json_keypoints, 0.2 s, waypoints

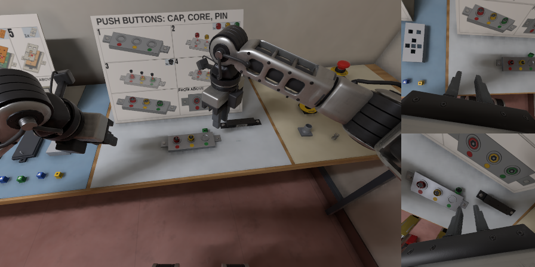R 484 -55 66, 0 0 -100, 77 -64 0, 25. L 385 226 100, 41 -3 -91, -8 -100 0, 31. Base. Head 0 50. Camera 117 0 445, 64 0 -77, 0 -100 0
{"right": {"points": [484.1, -55.0, 186.4, 466.7, -40.9, 66.4, 501.2, -69.6, 66.4]}, "left": {"points": [336.5, 229.9, 209.5, 383.3, 200.5, 100.0, 387.3, 251.2, 99.8]}, "base": [0.0, 0.0, 0.000], "head": [0.000, 0.872]}

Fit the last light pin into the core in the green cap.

{"right": {"points": [488.1, -46.1, 186.4, 472.3, -28.1, 66.4, 503.6, -64.4, 66.4]}, "left": {"points": [336.7, 229.9, 209.7, 383.5, 200.5, 100.2, 387.5, 251.2, 100.1]}}
